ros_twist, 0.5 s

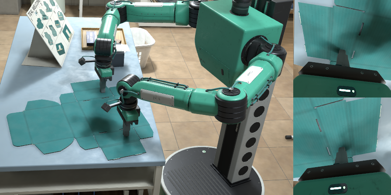R 595 -162 15, 1 1 -100, -10 -99 -1, 0. L 628 157 15, 0 0 -100, -10 -100 0, 0. Camera 1211 1298 993, -42 -73 -54, -89 45 8

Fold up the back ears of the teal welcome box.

right_twist: {linear: {x: -0.051, y: -0.058, z: 0.013}, angular: {x: 0.01, y: 0.01, z: -0.19}}
right_gripper: {position: 0.000}
left_twist: {linear: {x: 0.013, y: -0.068, z: 0.014}, angular: {x: 0.00, y: 0.00, z: -0.20}}
left_gripper: {position: 0.000}
